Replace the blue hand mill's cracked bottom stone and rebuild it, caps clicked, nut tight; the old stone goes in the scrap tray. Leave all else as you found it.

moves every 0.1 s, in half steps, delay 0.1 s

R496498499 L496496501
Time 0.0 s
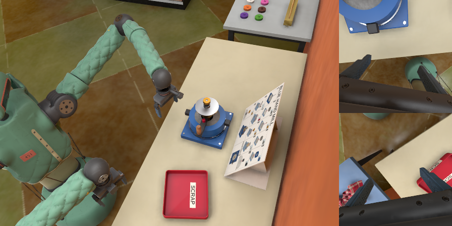C553 R409773359500600500568500573110e307734286 L463782470500600500432500426110e406732583

hold
R497496497
R495496497 B500501501
R493496494 B500502501
R493498494 B500503501
R492498492 B500504501
R490498491 B500504502
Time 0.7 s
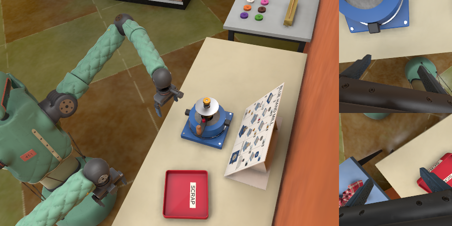C553 R409772359500600500568500574110e307734286 L463782471500600500433500426110e407732584

R488496489500502500500 B499504502
R486496489 B499505502
R485496486 B500506502
R487498485 B500506503
R486500482500502500500 B500507503
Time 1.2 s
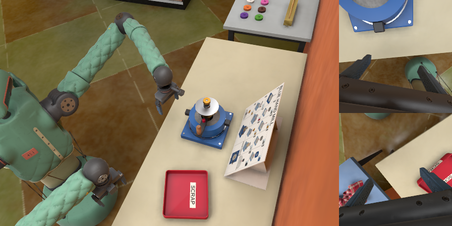C553 R408772359500600500568500573110e307735286 L464782475500600500433500426110e407732587

R484498482 B499508503
R482496479 B499508503
R480496479500502500500 B499508504
R479496476 B500509504
R479498476 B500510504
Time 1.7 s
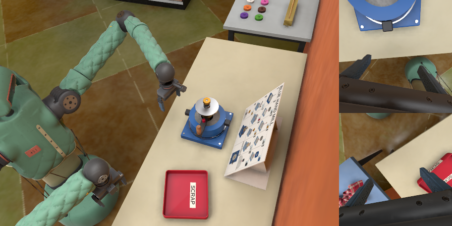C553 R408772359500600500568500573110e306736287 L467782480500600500434500425110e408733592

R479498475500502500500 B499510504
R478498472e478502489 B499511505
R475496474500502500500 B499512505
R476496472500502500500 B499512505
R476498472500502500500 B499512505
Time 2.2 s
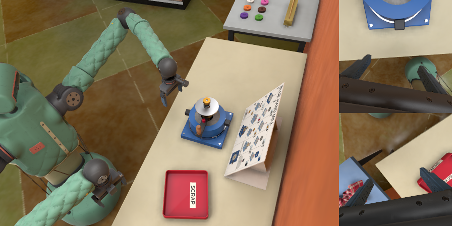C553 R408772359500600500568500573110e305736288 L470782488500600500435500424110e409733599

R472498469500502500500 B499513506
R471496466500502500500 B499513506
R471496466500502500500 B499514506
R471496466500504500500 B500514506
R471498464 B499515506
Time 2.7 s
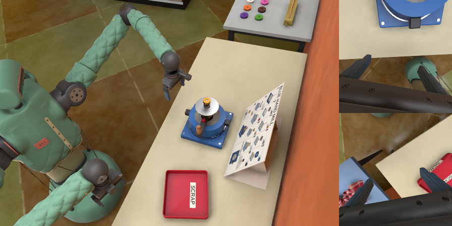C553 R408772359500600500568500574110e304738290 L473782497500600500437500422110e410733607

R472498462500502500500e470504487 B499515506
R470498464500502500500 B499515506
R468496462500504500500 B499515507
R468498462 B499516507
R468498462500502500500 B499516507
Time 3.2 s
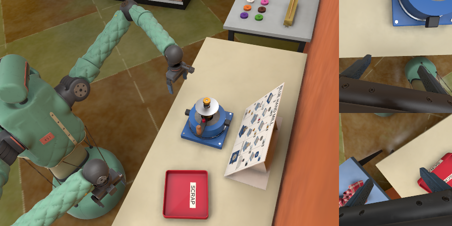C553 R408772359500600500568500573110e303739292 L477782508500600500439500421110e412733617

R468498460500504500500 B499516507
R467498459 B499517507
R463496456 B499518507
R465498459498502500500e460508486 B499518508
R467496459498504500500e460504488 L498498501 B499517508
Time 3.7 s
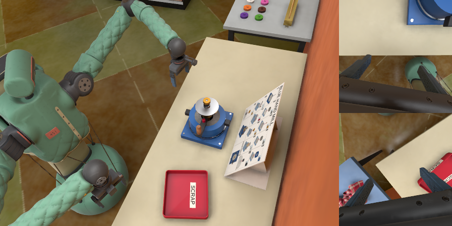C553 R408773358500600500568500573110e301742296 L481782520500600500441500419110e413733627

R465496457500504500500e460508488 B499518508
R465498457500504500500e462510489 B498517507
R464498454500504500500 B498518507
R463498456 B499518508
R463498456500502500500 B499518508
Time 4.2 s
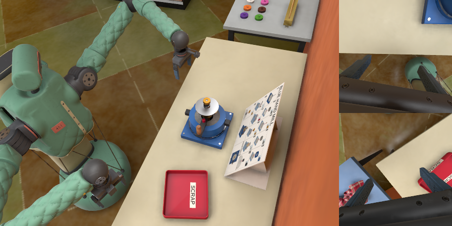C553 R408772358500600500568500573110e298743301 L485782533500600500443500418110e414733638

R466498455500504500500 B499518508
R464498454500504500500 B499519508
R464498454500504500500 B499519508
R465496457 B499518507
R463496456500502500500e460506495 B499518508
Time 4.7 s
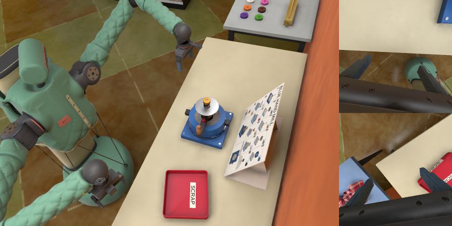C553 R408772358500600500568500573110e296747308 L489782549500600500446500416110e415733652

R464498454500504500500e458506494 B498518508
R463498456e460508495 B498518508
R465498459500502500500 B499518507
R463498456500504500500 B499518508
R465498457 B499518508
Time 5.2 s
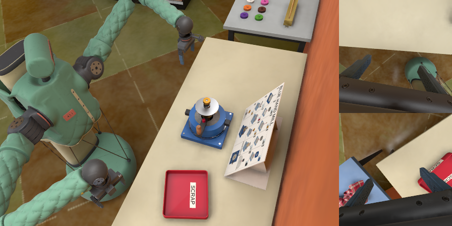C553 R407772358500600500568500573110e294749313 L491782561500600500448500415110e415733662

R463498456500504500500 B499518508
R465498457 B499517507
R467498459500502500500 B499517507
R465498457500502500500 B499517507
R468498460500504500500e465502500 B499517507
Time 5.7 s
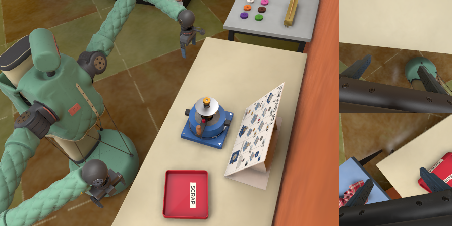C553 R407772358500600500568500573110e292752320 L494782575500600500450500413110e415733673

R468498460e467504500 B499516507
R468496462500504500500 B499516507
R467498459 B499516507
R468498460498502500500 B499516507
R470498462498502500500 B499515507
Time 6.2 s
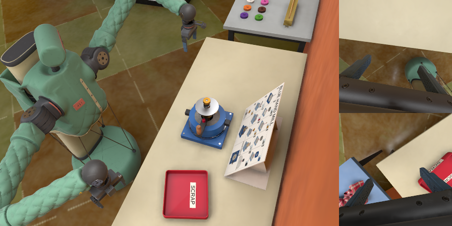C553 R407772358500600501568500573110e290754328 L497782587500600500452500412110e415733683

R471498464500502500500 B498515506
R470498464500504500500 B499515506
R469498466 B499514506
R473498467500502500500 B499513506
R473500467 B499514506
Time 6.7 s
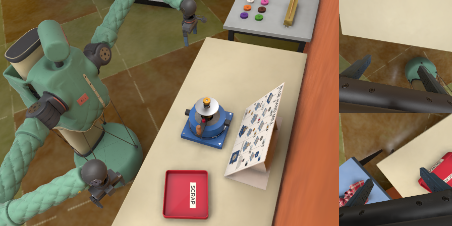C553 R407772358500600500568500573110e290757334 L498782599500600500454500411110e414733693

R474496471500502500500 B499513505
R476498472e481502502 B499512505
R476498470500502500500e481502502 B499512505
R478498472500502500500e481500502 B499511505
R477498474500504500500e487506501 B499511505
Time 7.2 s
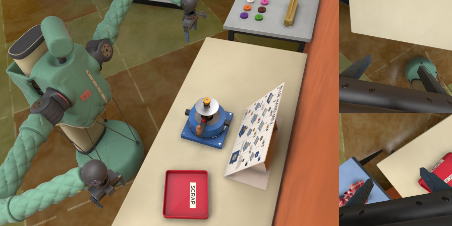C553 R407772358500600500568500573110e289758341 L499782608500600500456500410110e413733701

R479498475e487506501 B500510505
R481500477 B500510504
R481498477 B500509504
R480496479500502500500 B499509504
R482496481 B499508503
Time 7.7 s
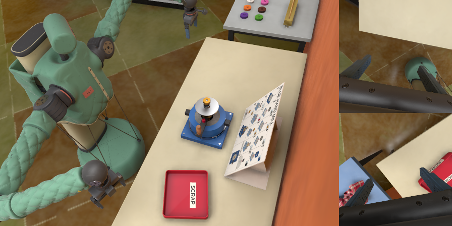C553 R407773358500600500568500573110e289760346 L500782616500600500458500409110e413733708

R483498484 B499508503
R485498484 B500507503
R487498485500502500500 B500506503
R489498485 B500505502
R489498487 B500505502
